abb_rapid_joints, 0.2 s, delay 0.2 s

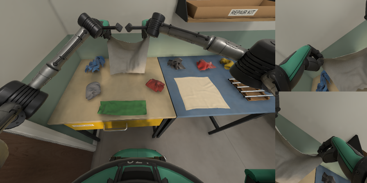R joints 93 24 -85 78 27 -55 69, 725 -40 1060, 50 3 -86, 86 6 50, 0, tips 15 49 120, 22 55 125, 4 55 125, -13 50 122, -28 52 109. L joints 66 31 -46 88 16 -62 45, 717 171 1060, 50 3 -87, -87 -4 -50, 0, tips 15 -49 120, 21 -58 125, 4 -53 123, -12 -52 122, -28 -54 109. Torso joints 255. Base. Head 0 46. Camera 128 0 1300, 61 0 -79, 0 -100 0
T_ROB_R: MoveAbsJ [93.1,24.2,-84.8,78.1,27.0,-55.1,68.7], vmax, fine, tool0;
T_ROB_R: g_MoveTo 0.0;
T_ROB_R: Set_thumb [14.8,49.2,120.1];
T_ROB_R: Set_index [22.0,54.6,124.9];
T_ROB_R: Set_middle [3.8,54.7,125.0];
T_ROB_R: Set_ring [-12.7,50.1,121.6];
T_ROB_R: Set_little [-27.5,52.1,109.3];
T_ROB_L: MoveAbsJ [66.4,31.5,-46.3,87.8,15.9,-62.4,44.8], vmax, fine, tool0;
T_ROB_L: g_MoveTo 0.0;
T_ROB_L: Set_thumb [15.1,-49.0,120.5];
T_ROB_L: Set_index [21.3,-58.0,125.3];
T_ROB_L: Set_middle [3.7,-53.4,122.9];
T_ROB_L: Set_ring [-12.4,-52.3,121.7];
T_ROB_L: Set_little [-27.9,-53.6,109.3];
Set_torso [255.2];
Set_base [0.0,0.0,0.0];
Set_head [0.0,46.0];

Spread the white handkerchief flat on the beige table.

T_ROB_R: Set_thumb [18.9,66.2,110.5];
T_ROB_R: Set_index [20.0,39.5,118.0];
T_ROB_R: Set_middle [4.5,46.9,121.2];
T_ROB_L: MoveAbsJ [58.7,23.1,-32.6,87.8,9.5,-64.6,34.3], vmax, fine, tool0;
T_ROB_L: Set_thumb [18.6,-67.6,110.1];
T_ROB_L: Set_index [19.9,-41.7,118.9];
T_ROB_L: Set_middle [4.2,-49.5,121.2];
T_ROB_L: Set_ring [-12.4,-52.2,121.7];
